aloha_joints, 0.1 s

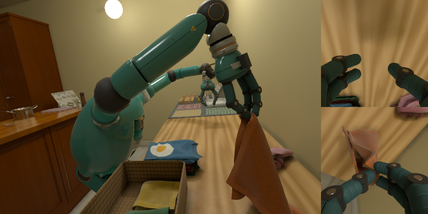R joints 126 85 -62 67 92 -102 -29, 613 -445 1043, 29 2 -96, 71 66 23, 0, tips 0 -6 146, 12 7 147, -12 8 147. L joints 136 85 -93 92 -56 81 33, 548 252 935, 2 -33 -94, 100 -2 3, 37, tips 0 28 145, 12 -26 146, -12 -26 146. Torso joints 321. Base. Camera 512 -887 1156, -24 95 -18, 97 22 -12
[2.377, 1.489, -1.628, 1.612, -0.980, 1.410, 0.571, 0.29, 0.000, 0.028, 0.145, 0.012, -0.026, 0.146, -0.012, -0.026, 0.146, 2.204, 1.484, -1.079, 1.165, 1.597, -1.786, -0.510, 0.00, 0.000, -0.006, 0.146, 0.012, 0.007, 0.147, -0.012, 0.008, 0.147, 0.321, 0.000, 0.000, 0.000]

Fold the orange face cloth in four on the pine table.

[2.361, 1.512, -1.606, 1.615, -0.931, 1.382, 0.548, 0.30, 0.000, 0.028, 0.145, 0.012, -0.027, 0.146, -0.012, -0.027, 0.146, 2.282, 1.457, -1.038, 1.193, 1.587, -1.856, -0.491, 0.00, 0.000, 0.012, 0.137, 0.012, -0.006, 0.141, -0.012, -0.006, 0.141, 0.321, 0.000, 0.000, 0.000]
